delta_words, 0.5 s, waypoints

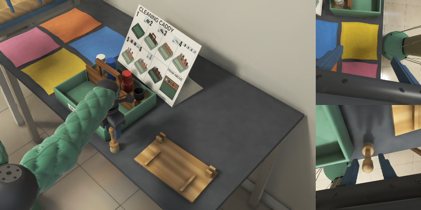R -173 1019 832, 0 100 0, 71 0 -70, 45. L -561 784 1334, 23 92 -33, -82 0 -58, 110. Base. Camera 1929, 0 72 69, 100 0 0

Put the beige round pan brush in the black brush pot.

R down 1 near 1 tipaway 0 close 45 L right 0 tipaway 0 B500500500
